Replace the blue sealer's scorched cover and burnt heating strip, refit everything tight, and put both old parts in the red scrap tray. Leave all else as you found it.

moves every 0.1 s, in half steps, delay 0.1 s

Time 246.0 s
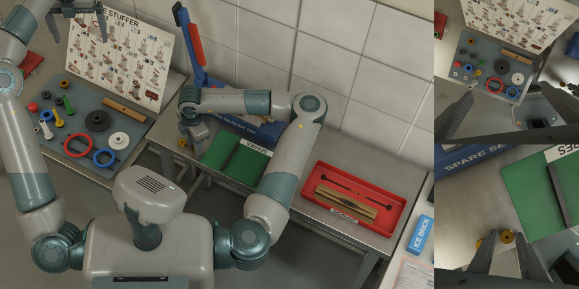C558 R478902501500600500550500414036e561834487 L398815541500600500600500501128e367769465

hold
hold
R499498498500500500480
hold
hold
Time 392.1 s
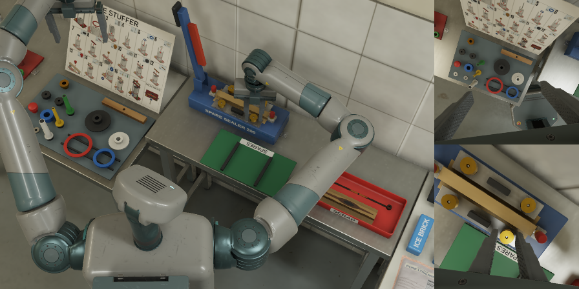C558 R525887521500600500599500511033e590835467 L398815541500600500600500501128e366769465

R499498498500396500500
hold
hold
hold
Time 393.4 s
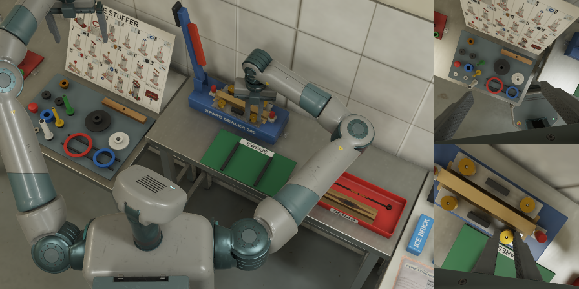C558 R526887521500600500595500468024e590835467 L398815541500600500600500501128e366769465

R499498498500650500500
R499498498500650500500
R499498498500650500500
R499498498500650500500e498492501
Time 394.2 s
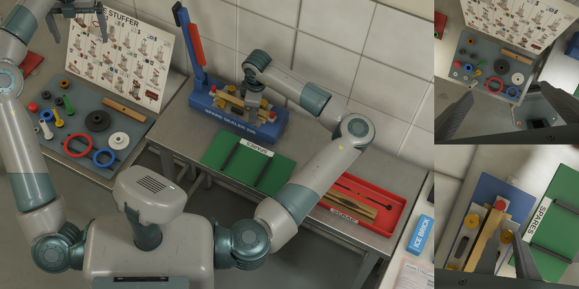C558 R526887521500600500459500409024e590833467 L398815541500600500600500501128e367769465

R499498498500650500500e495494504
R499498498500650500500
R499498498500650500500
R499498498500650500500
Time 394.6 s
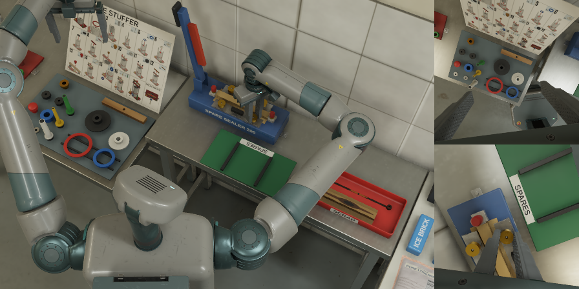C558 R526887521500600500405500469024e590832467 L398815541500600500600500501128e366769465

R499498498500650500500e498490501
R499498498500650500500
R499498498500650500500
R499498498500650500500
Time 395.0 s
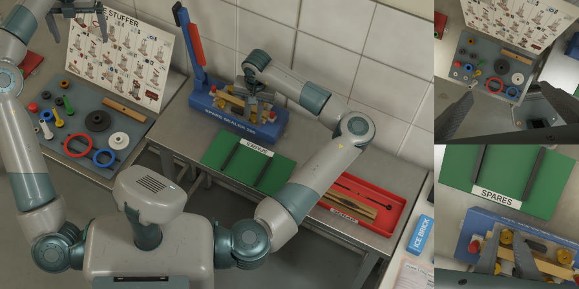C558 R526887521500600500413500550024e590830467 L398815541500600500600500501128e367769465

R499498498500634500500
R499496498500556500500
R499496498500466500510
R499496498500396500509e497504503
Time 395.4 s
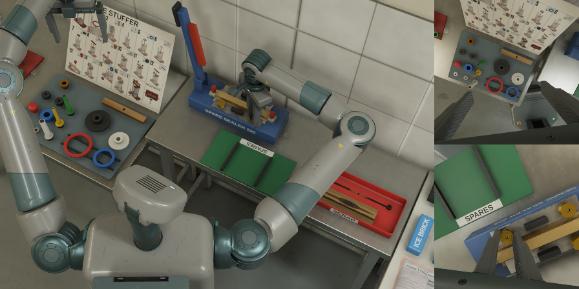C558 R526887521500600500456500590029e590830467 L398815541500600500600500501128e367769465

R499498498500364500500
R497498499500354500500
R497498497500352500500
R497498497500350500500e497506503
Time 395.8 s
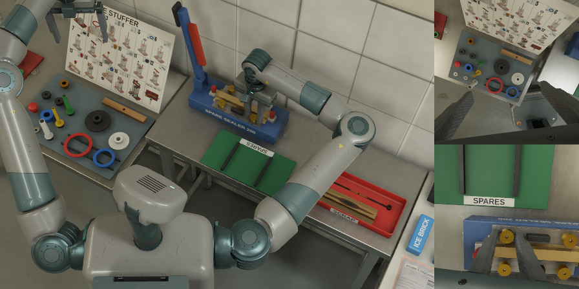C558 R526887521500600500408500538033e590831467 L398815541500600500600500501128e366769465

R499498498500350500500
R499498498500350500500
R499498498500350500500
R499498498500350500500
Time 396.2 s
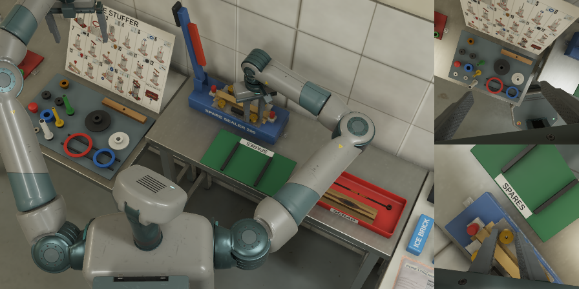C558 R525887521500600500410500457033e590832467 L398815541500600500600500501128e366769465

R499498498500350500500e497506503
R499498498500352500500
R499498498500352500500
R499498498500352500500
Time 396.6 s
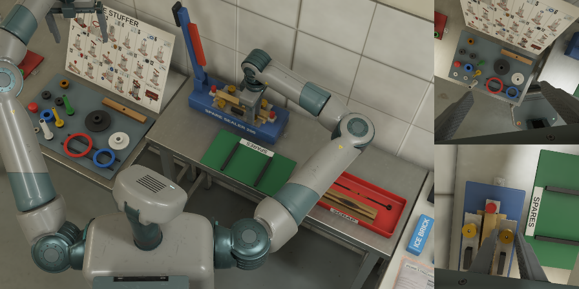C558 R525887521500600500471500404033e590833467 L398815542500600500600500501128e366769465

R499498498500350500500e495502504
R499498498500350500500
R499498498500350500500
R499496498500350500500
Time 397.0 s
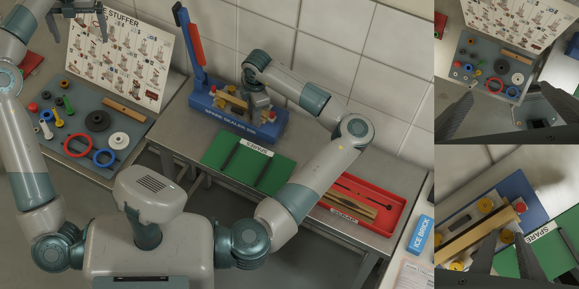C558 R525887521500600500551500414033e590834467 L398815542500600500600500501128e366769465

R499498498500350500500
R498498496500350500500
R498498496500350500500e495502504
R499498498500350500500
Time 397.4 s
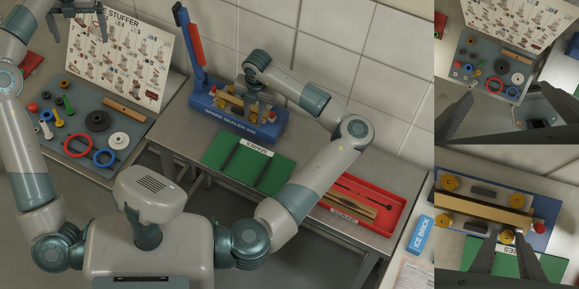C558 R525887521500600500598500481033e590835467 L398815541500600500600500501128e366769465

R499498498500366500500
R499498498500440500500
R499498498500526500483
R499498498501594497500
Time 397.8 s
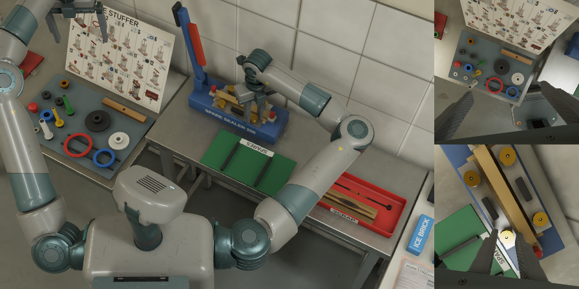C558 R525887521499600500592501540031e590835467 L398815541500600500600500501128e367769465

R499498498499626498500
R499498498499636498500e495494504
R499498498500638500492
R499498498500638500500
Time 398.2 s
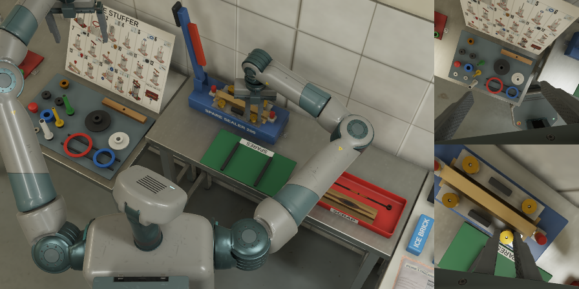C558 R526887521500600500597500475024e590834467 L398815541500600500600500501128e367769465

R499498498500638500500
R499498498500638500500e500496500
R499498498500638500500
R499498498500638500500
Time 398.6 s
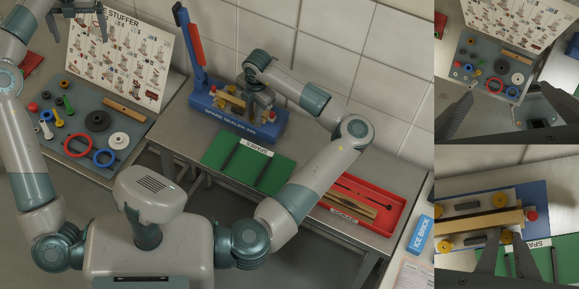C558 R526887521500600500552500415024e590834467 L398815541500600500600500501128e366769465

R499498498500638500500
R497498499500638500500e495494504
R497498499500638500500
R497498499500638500500
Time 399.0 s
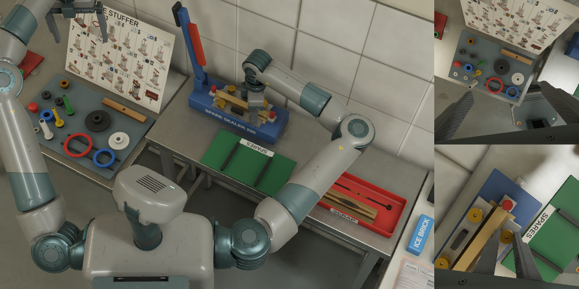C558 R526887521500600500478500402024e590833467 L398815541500600500600500501128e366769465

R497498499500630500500
R499498498500596500500
hold
R499498498500524500500
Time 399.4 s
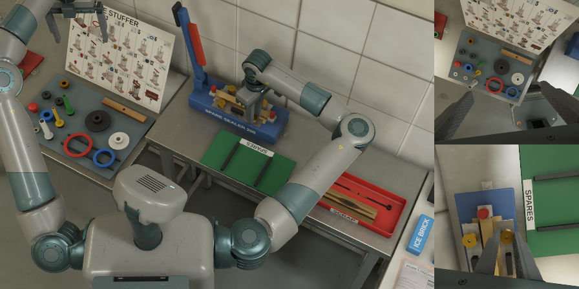C558 R525887521500600500424500435025e590833467 L398815542500600500600500501128e366768465

hold
hold
hold
R499498498500532500500
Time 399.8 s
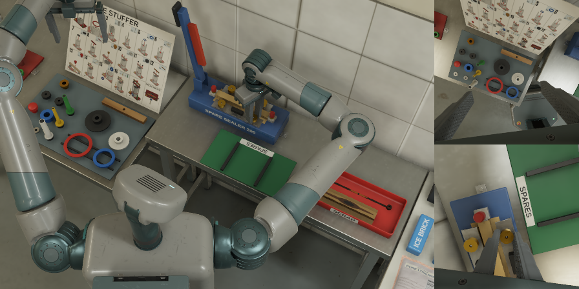C558 R525887521500600500420500439025e590833467 L398815541500600500600500501128e366768465

R499498498500556500500e498492501
R499498498500556500500
hold
hold
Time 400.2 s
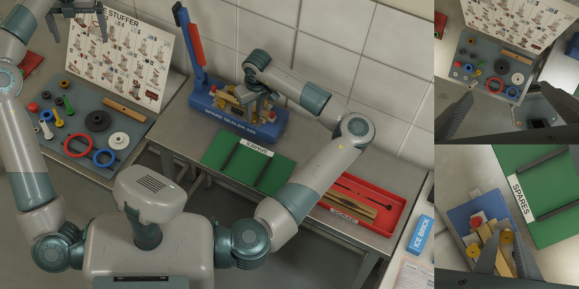C558 R526887521500600500409500459026e590832467 L398815541500600500600500501128e366769465

hold
hold
hold
R499496498500502500510
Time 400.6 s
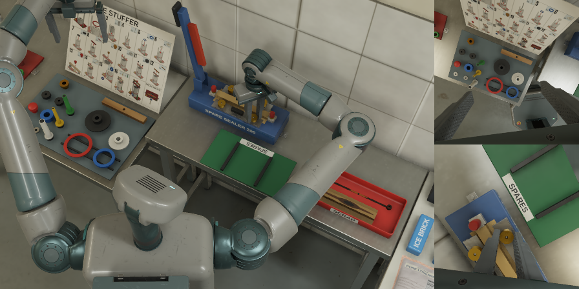C558 R526887521500600500407500462026e590831467 L398815541500600500600500501128e366769465

R499496498500502500509
hold
hold
R497494497
R498486496
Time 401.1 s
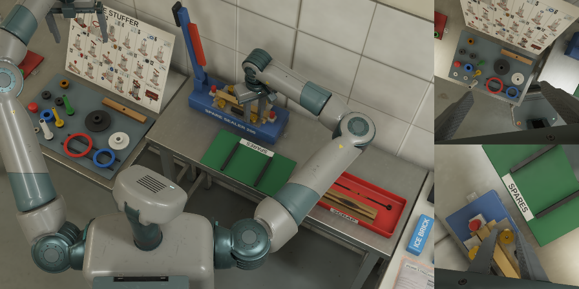C558 R526887521500600500407500463035e590831467 L398815541500600500600500501128e366769465

R497472497502486499500
R496456495502464499500
R487440490500436500500
R476426480500412500500
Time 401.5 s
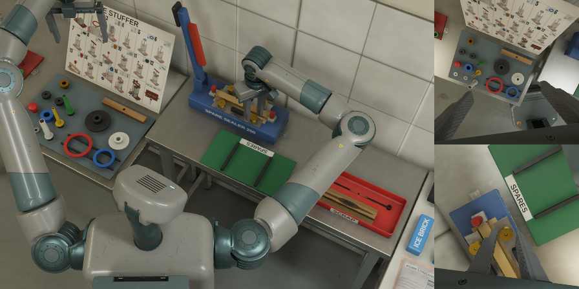C558 R525882520500600500414500449035e590829467 L398815541500600500600500501128e366769465

R463420470500394500540e481452510
R452422459500384500540e480444509
R445428454500382500540e474440511
R440434452499384498540e473438509
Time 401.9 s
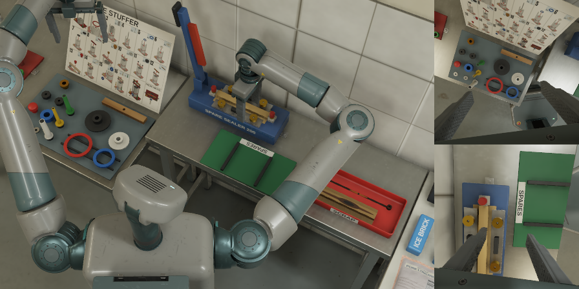C558 R518869515500600500459500409095e587821468 L398815541500600500600500501128e366769465

R446442455499394498533e472450512
R453450461500410500500e474462511
R467464473500434500500
R482478484
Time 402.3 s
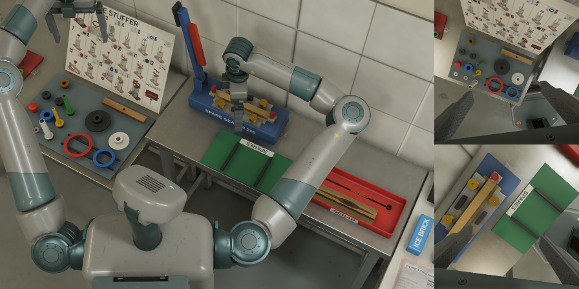C558 R511861509500600500511500401128e583813469 L398815541500600500600500501128e366769465

hold
R498496496498496501500
hold
hold
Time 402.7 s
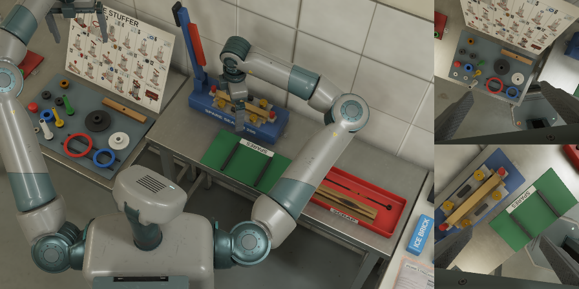C558 R510860508500600500518500402128e583813470 L398815542500600500600500501128e366769465

hold
hold
hold
hold
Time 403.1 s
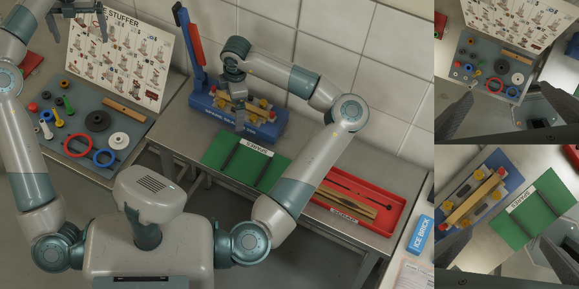C558 R510860508500600500518500402128e583813470 L398815541500600500600500501128e366769465

hold
hold
hold
hold
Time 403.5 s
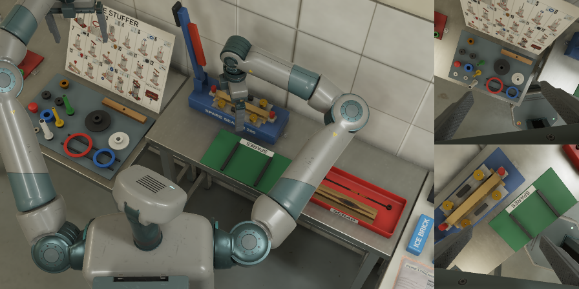C558 R510860508500600500518500402128e583813470 L398815541500600500600500501128e366769465

done
